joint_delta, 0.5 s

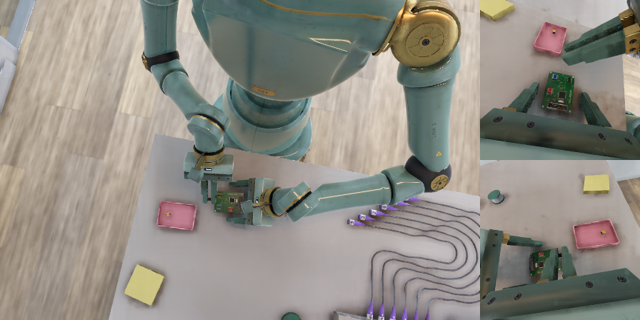R joints 19 11 -45 124 25 -103 -116, 448 -41 62, 67 19 -72, 26 -96 0, 9. L joints 46 36 -66 108 -135 57 -32, 437 17 19, 18 -67 -71, -97 -26 -1, 80. Torso joints 305. Camera 489 50 943, -17 -6 -98, -32 95 0

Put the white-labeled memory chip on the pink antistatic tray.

R550573569442581596430491 L530567528589531547514500
